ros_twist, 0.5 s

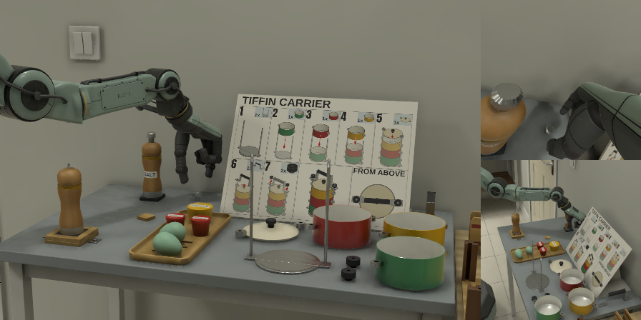R 794 -368 71, 0 0 -100, 87 -50 0, 38, tips 20 17 149, 20 95 150, 8 53 89, -13 49 79. Camera -801 -901 489, 94 25 -22, 26 -97 1

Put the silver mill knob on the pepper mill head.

twist: {linear: {x: 0.007, y: -0.001, z: -0.079}, angular: {x: 0.00, y: 0.00, z: 0.00}}
gripper: {position: 0.026}
thumb: {thumb_x: 0.000, thumb_y: 0.011, thumb_z: 0.000}
index: {index_x: 0.000, index_y: -0.014, index_z: 0.000}
middle: {middle_x: 0.000, middle_y: 0.000, middle_z: 0.000}
ring: {ring_x: 0.000, ring_y: 0.000, ring_z: 0.000}
